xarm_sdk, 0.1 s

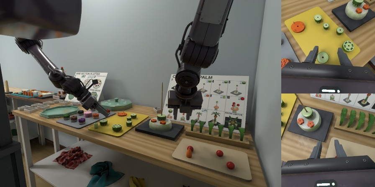R 330 -400 903, 56 13 -82, 23 -97 0, 36. L 369 -10 861, 49 -51 -71, -72 -69 0, 56. Base. Camera -249 -471 1095, 91 38 -18, 39 -92 0
right.set_servo_cartesian([329.8, -400.2, 903.0, -179.9, -35.0, 13.1])
right.set_gripper_position(280)
left.set_servo_cartesian([368.6, -9.8, 860.9, 179.9, -44.9, -46.3])
left.set_gripper_position(430)
base.move(0.0, 0.0, 0.0)

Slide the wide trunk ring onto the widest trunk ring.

right.set_servo_cartesian([330.0, -400.5, 902.6, -179.8, -35.0, 13.1])
left.set_servo_cartesian([362.4, 13.7, 858.8, 179.8, -45.3, -45.0])
base.move(0.1, 0.0, 0.0)
